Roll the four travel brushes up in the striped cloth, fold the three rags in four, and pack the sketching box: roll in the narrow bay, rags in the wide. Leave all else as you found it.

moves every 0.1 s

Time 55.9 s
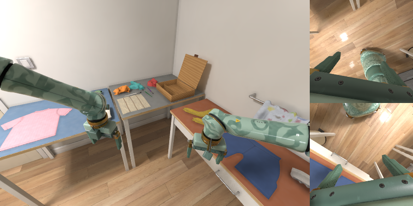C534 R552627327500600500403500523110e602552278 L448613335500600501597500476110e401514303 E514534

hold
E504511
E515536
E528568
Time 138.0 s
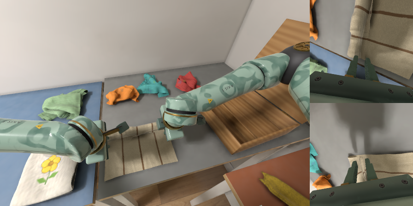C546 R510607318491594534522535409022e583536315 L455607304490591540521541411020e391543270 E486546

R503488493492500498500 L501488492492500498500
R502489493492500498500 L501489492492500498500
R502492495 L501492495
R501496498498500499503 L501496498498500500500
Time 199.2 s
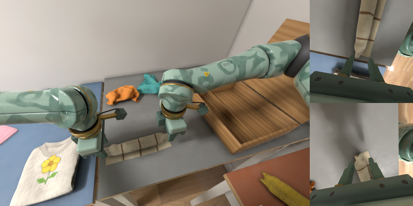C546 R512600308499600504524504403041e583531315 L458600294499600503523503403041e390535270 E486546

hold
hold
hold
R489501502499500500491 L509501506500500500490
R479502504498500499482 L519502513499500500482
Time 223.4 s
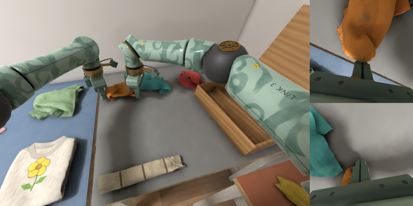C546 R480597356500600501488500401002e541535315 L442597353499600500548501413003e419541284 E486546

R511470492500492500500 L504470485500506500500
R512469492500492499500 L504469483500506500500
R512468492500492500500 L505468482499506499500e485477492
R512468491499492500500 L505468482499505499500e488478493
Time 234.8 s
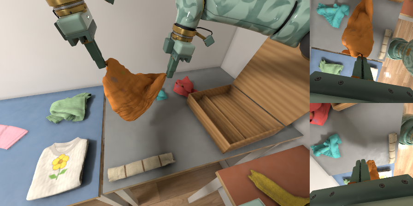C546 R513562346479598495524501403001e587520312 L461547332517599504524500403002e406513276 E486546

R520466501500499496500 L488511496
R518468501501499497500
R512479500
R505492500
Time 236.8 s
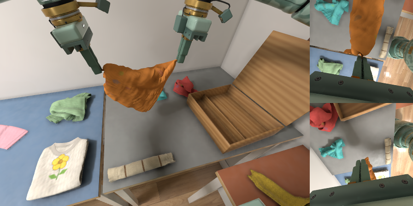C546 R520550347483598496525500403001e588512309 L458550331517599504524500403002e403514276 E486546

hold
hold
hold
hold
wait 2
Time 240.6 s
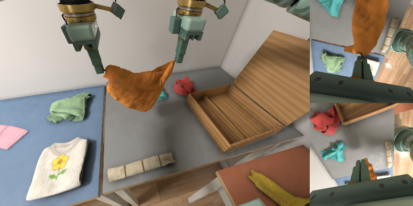C546 R519550347492600498524500403001e584509310 L459550331500600500525500403002e412509278 E486546

hold
hold
hold
hold
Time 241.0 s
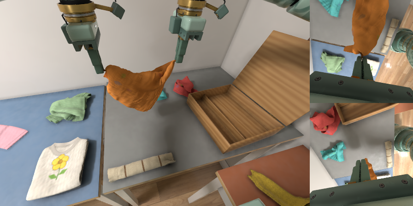C546 R519550347492600498524500403001e584509310 L459550331500600500525500403002e412509278 E486546

hold
hold
R499499499 L501499500500500500512
R497497499 L502499500500500500528
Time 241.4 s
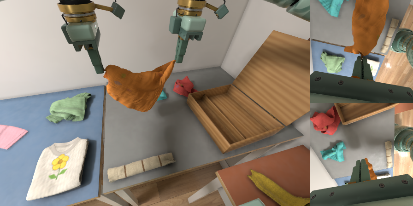C546 R519550347492600498524500403001e584509310 L459550331500600500525500403005e413509278 E486546

R496496498
R496494498 L500500499500500499500
R493485497500500502500 L492504495502500493500
R489474497499500505500 L483509490504500487500
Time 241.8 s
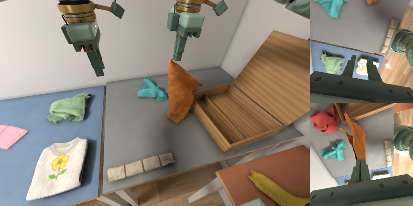C546 R517547346491600498524500403001e582508309 L458551331503600500525499403030e409510277 E486546

R486468496499500506500 L476511487505500483500
R486467496498500505500 L475511486504500482503
R488468497498500505500 L477512486504500482500
R489469497499500505500 L479511488504500484500
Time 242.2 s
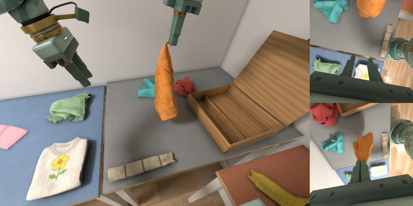C546 R512533345483598496524500403001e578503308 L449556326528596507524500403033e389523268 E486546

R493481497500500504500 L486506492502500490500
R498492498
hold
hold
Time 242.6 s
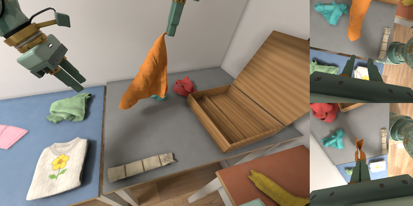C546 R510529344480598495524501403001e576501308 L445557324536593509524500403033e384527263 E486546

hold
R499499499
hold
hold
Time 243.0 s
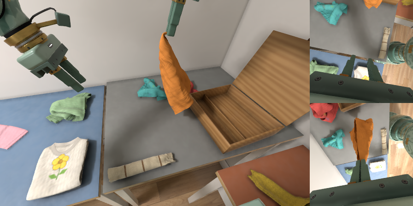C546 R510529344480598495524501403001e576501308 L445557324536593509524500403033e384527264 E486546

L500500499
hold
hold
hold
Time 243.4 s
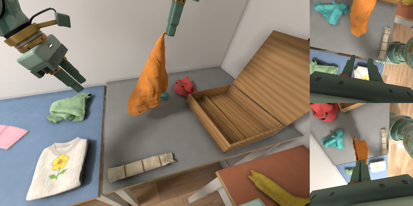C546 R510529344480598495524501403001e576501308 L445557324536593509524500403033e384527263 E486546

hold
hold
hold
hold
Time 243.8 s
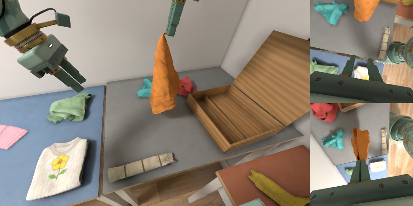C546 R510529344480598495524501403001e576501308 L445557324536593509524499403033e384527263 E486546

hold
hold
hold
hold
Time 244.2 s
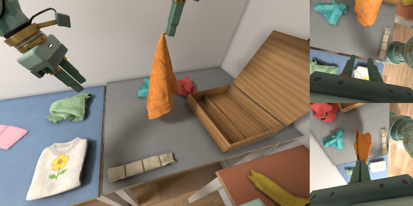C546 R510529344480598495524501403001e576501308 L445557324536593509524499403033e384527263 E486546

hold
hold
hold
hold
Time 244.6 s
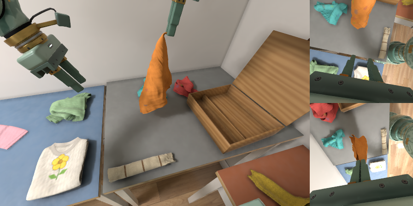C546 R510529344480598495524501403001e576501308 L445557324536593509524499403033e384527263 E486546

hold
hold
hold
hold
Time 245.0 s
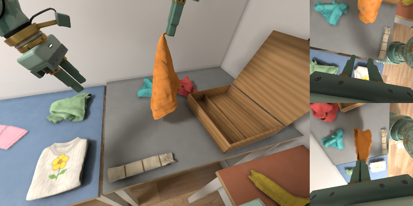C546 R510529344480598495524501403001e576501308 L445557324536593509524499403033e384527263 E486546

hold
hold
hold
hold
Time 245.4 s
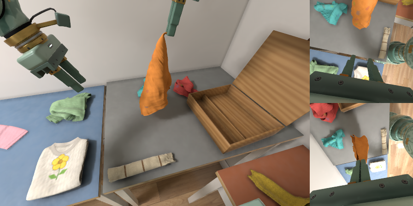C546 R510529344480598495524501403001e576501308 L445557324536593509524499403033e384527263 E486546

hold
hold
hold
hold
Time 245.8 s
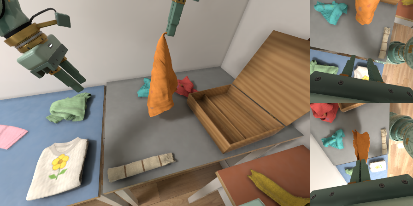C546 R510529344480598495524501403001e576501308 L445557324536593509524499403033e384527263 E486546

hold
hold
hold
hold
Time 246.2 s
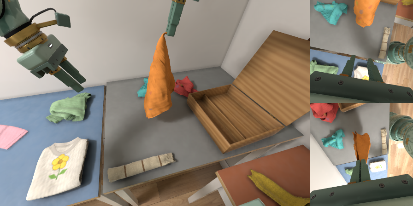C546 R510529344480598495524501403001e576501308 L445557324536593509524499403033e384527263 E486546

hold
hold
hold
hold
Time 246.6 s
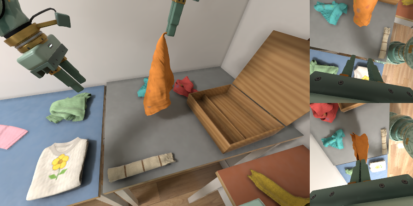C546 R510529344480598495524501403001e576501308 L445557324536593509524499403033e384527263 E486546

hold
hold
hold
hold
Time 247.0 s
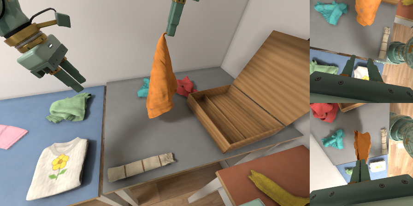C546 R510529344480598495524501403001e576501308 L445557324536593509524499403033e384527263 E486546

hold
hold
hold
hold
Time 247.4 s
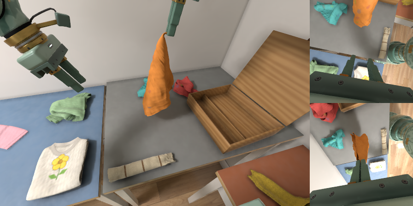C546 R510529344480598495524501403001e576501308 L445557324536593509524499403033e384527263 E486546

hold
hold
hold
hold
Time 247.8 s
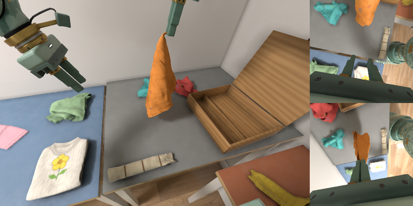C546 R510529344480598495524501403001e576501308 L445557324536593509524499403033e384527263 E486546

hold
hold
hold
hold
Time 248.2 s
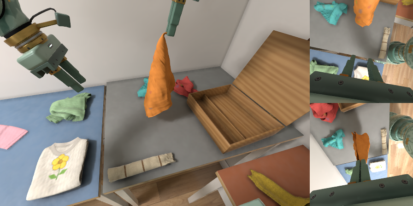C546 R510529344480598495524501403001e576501308 L445557324536593509524499403033e384527263 E486546

hold
hold
hold
hold
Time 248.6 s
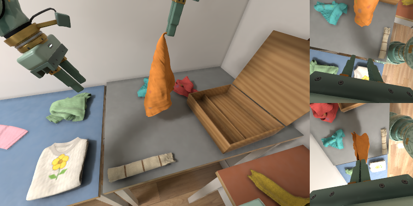C546 R510529344480598495524501403001e576501308 L445557324536593509524499403033e384527263 E486546

hold
hold
hold
hold
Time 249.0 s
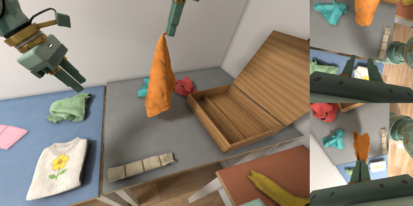C546 R510529344480598495524501403001e576501308 L445557324536593509524499403033e384527263 E486546

hold
hold
hold
hold
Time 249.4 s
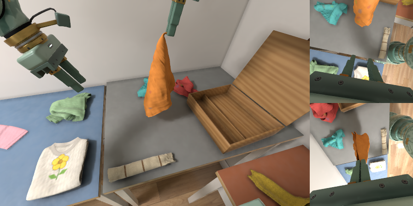C546 R510529344480598495524501403001e576501308 L445557324536593509524499403033e384527263 E486546

hold
hold
hold
hold
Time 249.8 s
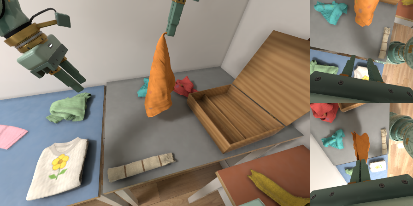C546 R510529344480598495524501403001e576501308 L445557324536593509524499403033e384527263 E486546

hold
hold
hold
R500499499500498500500
R500499498501492499500 L501503500501500498500
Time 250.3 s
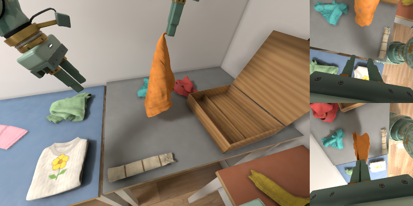C546 R510529344480598495525501403001e576501308 L445557324536593509524499403033e384527263 E486546

R500500498502486498500 L502506500501500496500
R500500498502482497500 L503508500501500495500
R499499498502481498500 L504508500502500495500
R499499497503481498500 L504509500502500495500
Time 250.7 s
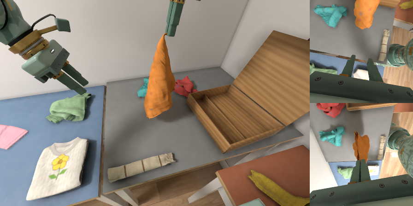C546 R510529344484599494547502412001e574499307 L446561324542590510524500403033e382531262 E486546

R500499497503482498500 L504508500501500496500
R500499497503482497500 L504508500501500496500
R500500498503481498500 L505507501501500495500
R500500498503481498500 L505507501501500495500
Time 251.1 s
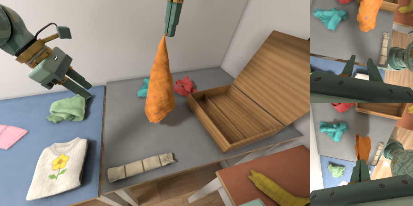C546 R509529343489599494569504427001e572498306 L448564325548587512524500403033e381536262 E486546

R500499498502481498500 L506507501502500495497
R500499498502481497500 L506507500502500495500
R499499498503482498500 L506507500501500495500
R499499497503482498500 L506506501501500495500
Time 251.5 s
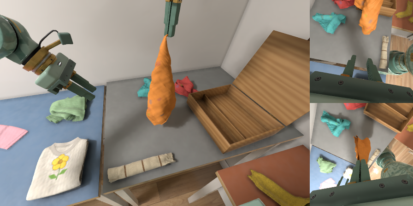C546 R509529342493600496586503449001e570496306 L450567325554583513524500403030e380540261 E486546

R500499498503481498500 L507506501501500496500
R501500498503481497500 L507505501501500496500
R500500498503481498500 L507505501501500495500
R500499498502482498500 L507505501502500495500
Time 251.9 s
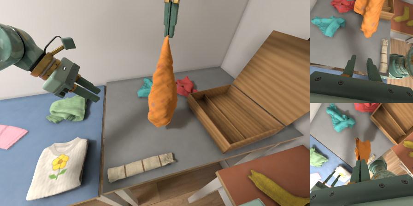C546 R509529342498600499596502474001e569494305 L453570326559579514524500403030e380544261 E486546

R500499498502482498500 L507505501502499495500
R501499499502481498500 L507504501501500496500
R501500499501481499500 L507504501501500497500
R500499499500482500500 L509504502501500498500
